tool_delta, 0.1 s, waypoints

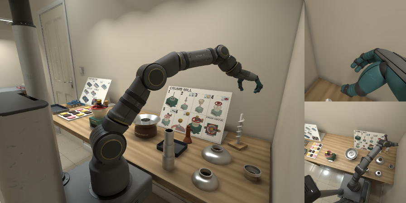R 430 124 670, 38 83 41, 76 -2 -65, 40, tips 13 13 105, 20 65 106, 5 65 105. Base. Camera 1301, 0 26 97, 100 1 0

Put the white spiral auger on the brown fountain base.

R481486559504488499499t500499500i500500500m500500500
